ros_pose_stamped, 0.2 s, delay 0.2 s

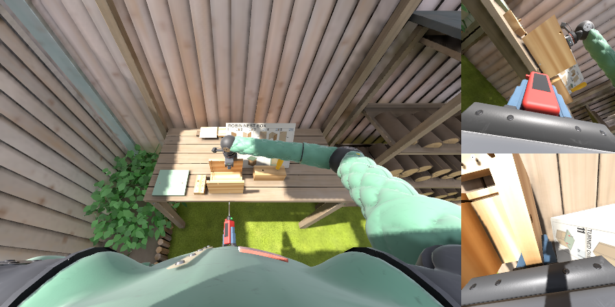R 656 9 848, 1 0 -100, 100 1 1, 16. L 309 8 769, 100 1 1, 0 -71 71, 42. Base. Head 0 52. Camera 137 0 1643, 61 0 -79, 0 -100 0
right_pose: {position: {x: 0.6559, y: 0.0085, z: 0.8484}, orientation: {x: 0.705, y: 0.709, z: 0.004, w: 0.004}}
right_gripper: {position: 0.0159}
left_pose: {position: {x: 0.3092, y: 0.0079, z: 0.7691}, orientation: {x: 0.650, y: 0.271, z: 0.657, w: 0.270}}
left_gripper: {position: 0.0419}
base: {forward: 0.0000, left: 0.0000, turn_left: 0.000}
head: {pan: 0.000, tilt: 0.906}

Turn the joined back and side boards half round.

right_pose: {position: {x: 0.6536, y: 0.0054, z: 0.8922}, orientation: {x: 0.726, y: 0.687, z: 0.000, w: 0.001}}
right_gripper: {position: 0.0000}
left_pose: {position: {x: 0.3084, y: 0.0078, z: 0.7696}, orientation: {x: 0.649, y: 0.271, z: 0.658, w: 0.270}}
left_gripper: {position: 0.0320}
